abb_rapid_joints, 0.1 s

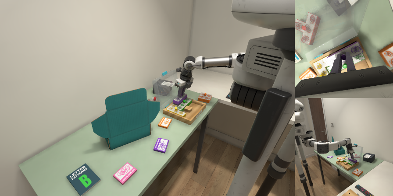R joints 75 93 -98 117 -99 72 -142, 701 -126 86, 21 1 -98, 10 -100 1, 14. Torso joints 664. Base. Camera 6 522 599, 75 -43 -50, -51 -86 -2
MoveAbsJ [75.5,92.7,-97.9,117.3,-99.2,72.2,-142.1], vmax, fine, tool0;
g_MoveTo 14.4;
Set_torso [663.8];
Set_base [0.0,0.0,0.0];

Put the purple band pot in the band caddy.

MoveAbsJ [75.3,92.4,-98.3,117.0,-99.7,71.9,-142.1], vmax, fine, tool0;
g_MoveTo 0.0;
Set_base [-0.2,0.2,0.0];
